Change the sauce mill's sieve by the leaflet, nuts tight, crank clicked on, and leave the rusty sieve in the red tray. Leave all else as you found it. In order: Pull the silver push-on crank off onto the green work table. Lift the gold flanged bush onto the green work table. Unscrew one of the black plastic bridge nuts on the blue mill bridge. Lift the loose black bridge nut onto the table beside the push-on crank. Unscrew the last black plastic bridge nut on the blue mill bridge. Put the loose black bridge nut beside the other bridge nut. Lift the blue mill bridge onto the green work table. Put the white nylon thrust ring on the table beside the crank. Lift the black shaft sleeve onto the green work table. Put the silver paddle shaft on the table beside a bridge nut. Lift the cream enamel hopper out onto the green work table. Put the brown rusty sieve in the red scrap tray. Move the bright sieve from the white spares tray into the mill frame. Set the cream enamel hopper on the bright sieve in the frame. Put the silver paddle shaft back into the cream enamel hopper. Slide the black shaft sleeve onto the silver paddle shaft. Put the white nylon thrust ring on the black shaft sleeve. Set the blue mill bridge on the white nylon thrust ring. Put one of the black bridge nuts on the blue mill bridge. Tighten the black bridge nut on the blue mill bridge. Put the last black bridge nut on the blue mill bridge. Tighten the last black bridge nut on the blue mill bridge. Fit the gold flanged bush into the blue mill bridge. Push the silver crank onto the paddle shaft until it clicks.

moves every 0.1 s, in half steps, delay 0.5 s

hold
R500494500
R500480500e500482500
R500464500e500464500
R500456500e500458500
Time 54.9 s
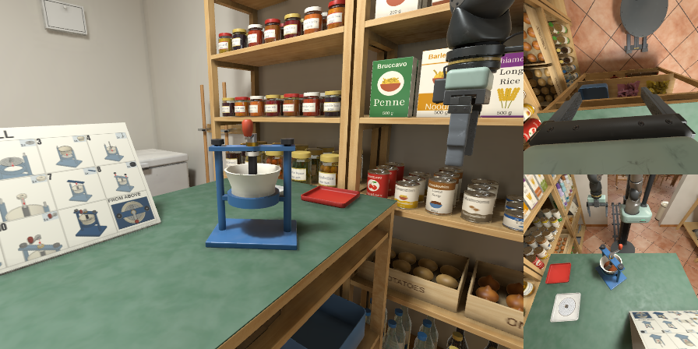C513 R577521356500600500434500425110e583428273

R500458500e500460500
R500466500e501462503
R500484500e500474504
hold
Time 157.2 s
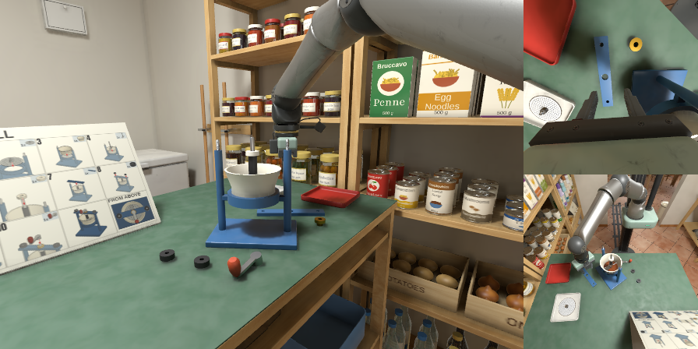C513 R514546430500600500496500400048e537460346

R460422445499498502500
R456428443499498502500
R457448441500498500500
R458472444500498500500
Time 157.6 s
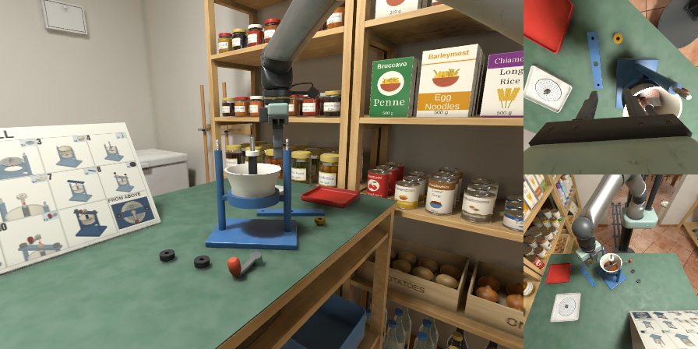C513 R507525421501600500499500400048e536447337

R470496460
R484510479
R493512492
hold
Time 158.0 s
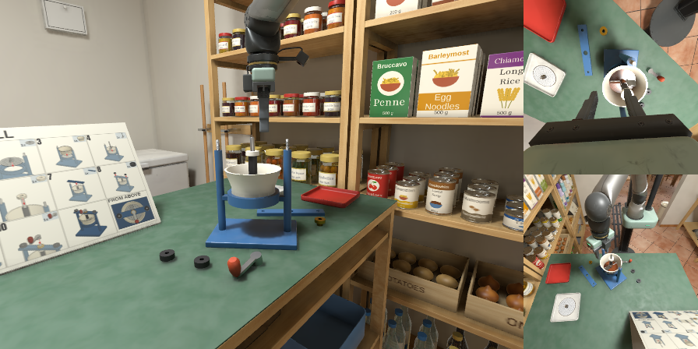C513 R499511410500600500500500400048e534439329

hold
hold
hold
hold
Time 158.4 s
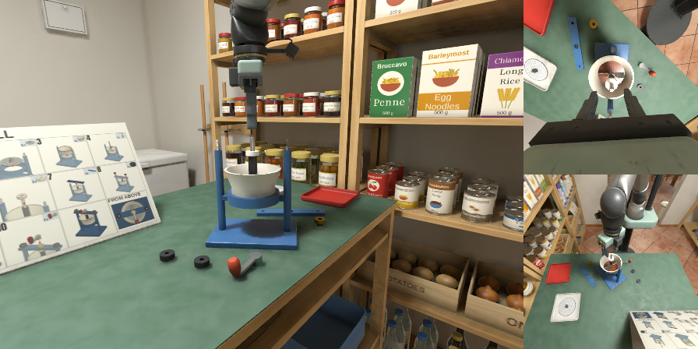C513 R493511402500600500501500400048e533434322

hold
R500514500
R500530500
R500546500
R500558500
R500548500
R500530500
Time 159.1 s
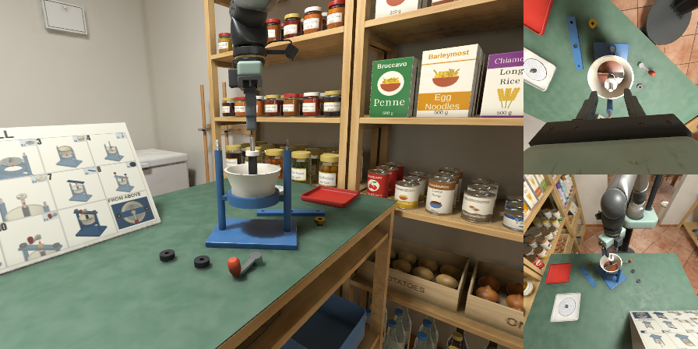C513 R493512402500600500501500400048e533434323

R500512500
hold
R500500500
R500500500500498500460
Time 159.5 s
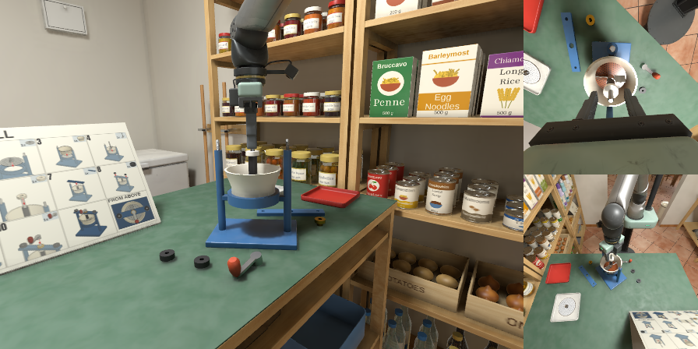C513 R493522402500600500501500400048e532436324

R500500500500498500460
R500500500500500500467
hold
hold
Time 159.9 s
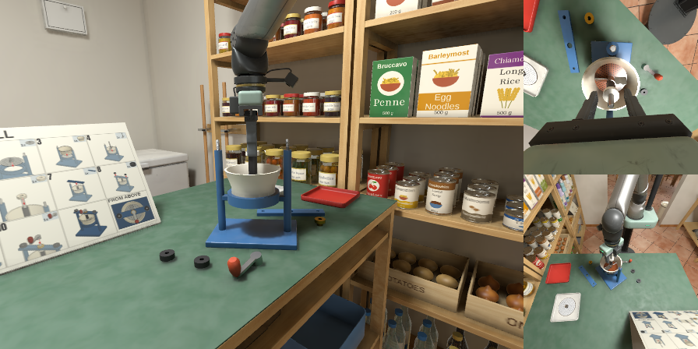C513 R493524402500600500501500400048e532437325

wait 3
R500488500
R500472500
R500450500
R499434497
R494442487
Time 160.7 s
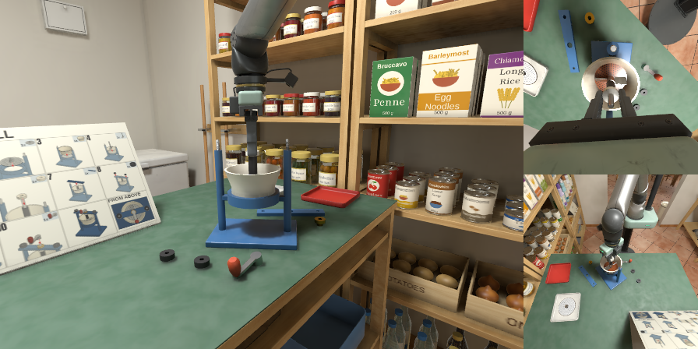C513 R493525402500600500502500400028e532437325

R485462473
R475496451
R467524433498498499500
R461544427
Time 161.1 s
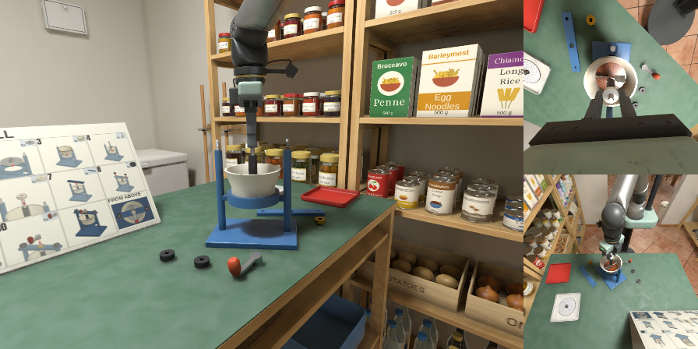C513 R493516402500600500502500400028e533434323

R461556427500498500500
R463562428500496500500
R464566429
R466570435500498500500
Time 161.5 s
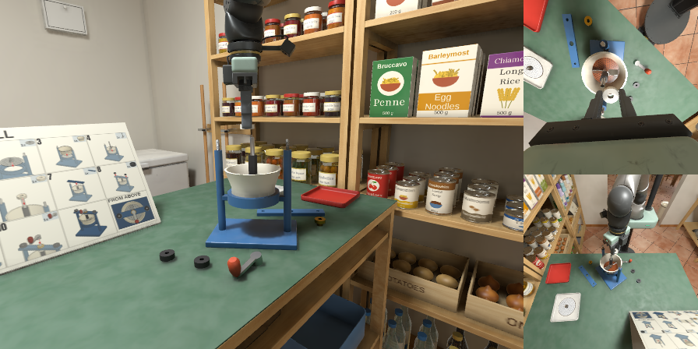C513 R489511394500600500502500400028e532430316

R468572438
R470574439500498500500
R469578441500496500500
R472582445
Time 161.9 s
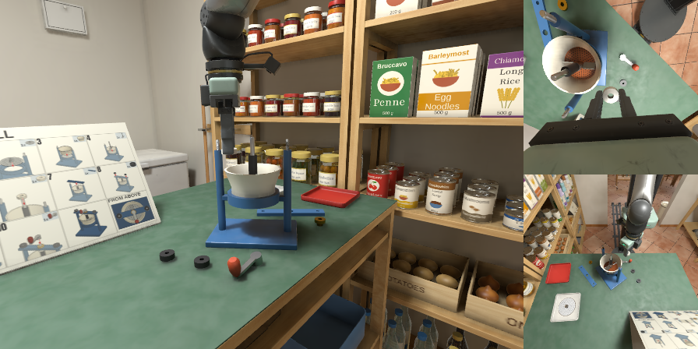C513 R481522379500600500504500400028e530428312

R473584450
R477586455499498502500
R481588464
R489580475500498500500
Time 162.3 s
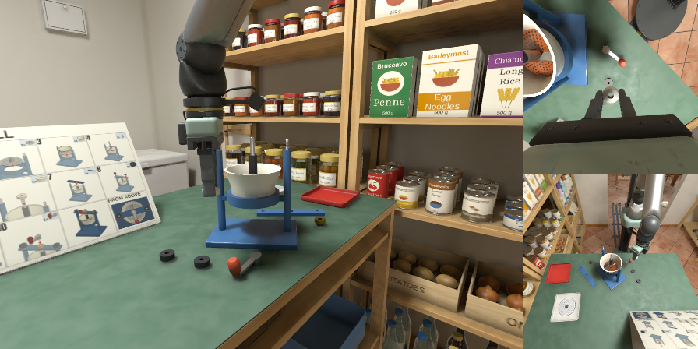C513 R474541363500600500506500400028e523429310

R494566487
R498542496
R500522500
R502508501
